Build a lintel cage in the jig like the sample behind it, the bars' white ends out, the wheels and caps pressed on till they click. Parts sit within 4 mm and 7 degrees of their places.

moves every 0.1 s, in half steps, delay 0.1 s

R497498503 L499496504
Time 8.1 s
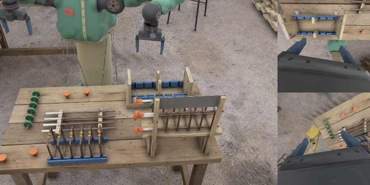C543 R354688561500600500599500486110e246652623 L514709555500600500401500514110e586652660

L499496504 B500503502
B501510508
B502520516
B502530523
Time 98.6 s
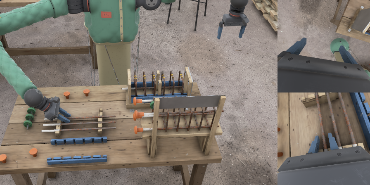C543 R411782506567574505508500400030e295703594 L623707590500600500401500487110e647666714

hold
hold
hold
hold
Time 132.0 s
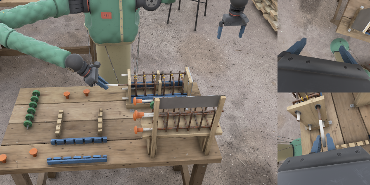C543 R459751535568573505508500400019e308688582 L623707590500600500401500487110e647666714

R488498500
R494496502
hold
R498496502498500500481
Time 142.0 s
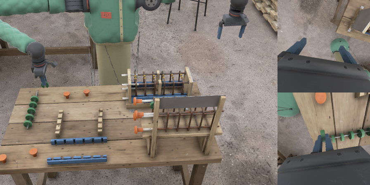C543 R375761553500600500508500400012e273690630 L623707590500600500401500487110e647666714

R600462496e554452411
R600464496e560452411
R602464496e568452411
R602464496e574454412
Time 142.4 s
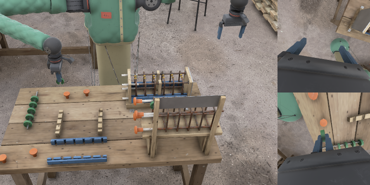C543 R397753551500600500508500400012e285680611 L623707590500600500401500487110e647666714

R600462496e574460419
R602462498e580458420
R602464498e585458424
R598464496e589462430
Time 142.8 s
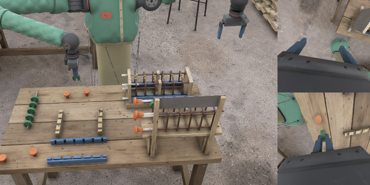C543 R420746550499600500508500400012e301670593 L623707590500600500401500487110e647666714

R600462496e591464434
R600462496e593466438
R600464496e595468442
R600466496e595472446
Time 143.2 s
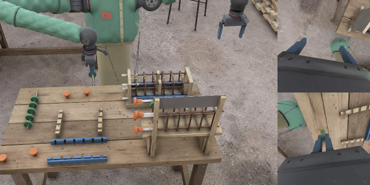C543 R443738549499600500508500400012e320661580 L623707590500600500401500487110e647666714

R602468498e601476448
R602474500e603480452
R600478502e605486456
R604482504e609490458
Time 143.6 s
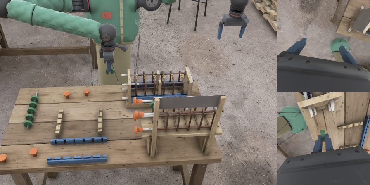C543 R466732548499600500508500400012e341654570 L623708590500600500401500487110e647666714

R604486506e609492462
R606492508e613494466
R606496508e611500470
R604496508e612504474
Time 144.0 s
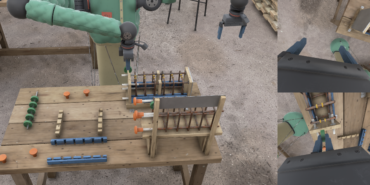C543 R490730549499600500508500400012e363650562 L623708590500600500401500487110e647666714

R606496508e614506478
R604496508e614508484
R606498508e616510488
R604496508e614512492
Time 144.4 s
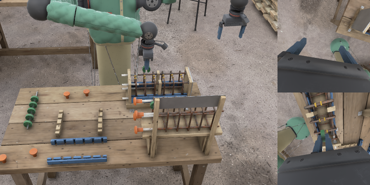C543 R514730551499600500508500400012e387650558 L623708590500600500401500487110e647666714

R606496510e616516496
R604498510e614520500
R602498508e614522504
R600498508e612522510
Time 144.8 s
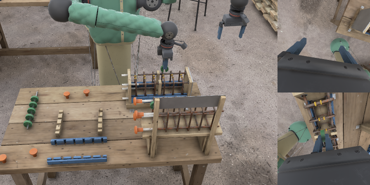C543 R538730552499600501508501400012e410651558 L623707590500600500401500487110e647665714

R592500508
R572506507
R548512505
R526514503
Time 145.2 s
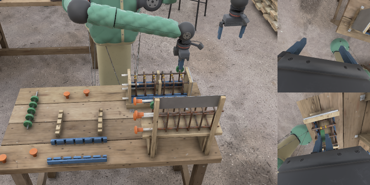C543 R557732553499600500508500400012e430655561 L623708590500600500401500487110e647665714

R512512504
R504508500
R502504502
R500500502
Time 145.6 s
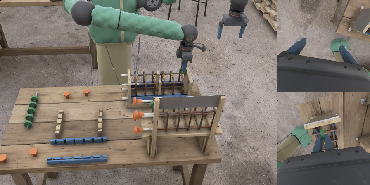C543 R560735553500600500508500400012e434657561 L623707590500600500401500487110e647665714

R498498502
R496498502
hold
hold
hold
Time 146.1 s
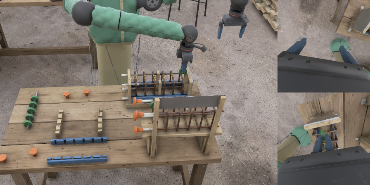C543 R560735553500600500508500400012e434657561 L623707590500600500401500487110e647665714

hold
hold
R496496502
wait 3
R494502502
R494508502
R494512500
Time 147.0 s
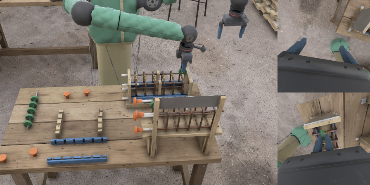C543 R559736553500600500508500400012e434657561 L623707590500600500401500487110e647665714

R494514500
R494516500
R496516500
R498510502
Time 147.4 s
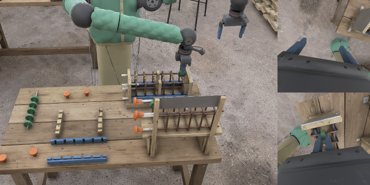C543 R559740553500600500508500400012e434659560 L623707590500600500401500487110e647665714

R498506502
R496502502
hold
hold
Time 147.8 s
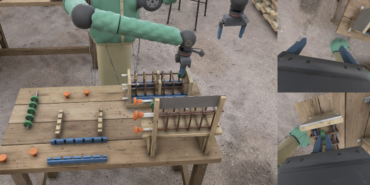C543 R559742553500600500508500400012e434661559 L623707590500600500401500487110e647665714

R500502502
R504508502
R506514502
R504516502
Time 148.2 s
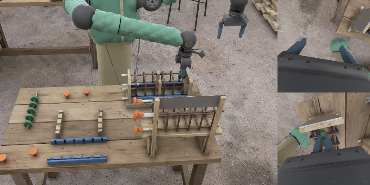C543 R560743553500600500508500400012e435661559 L623707590500600500401500487110e647665714

R500520502500502500500
R500524502
R500526502
hold
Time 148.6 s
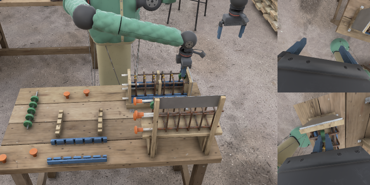C543 R560743553500600500507500400012e436662560 L623707591500600500401500487110e647665714

R500526502
R500524502
R500518502
R500510502
R498506502
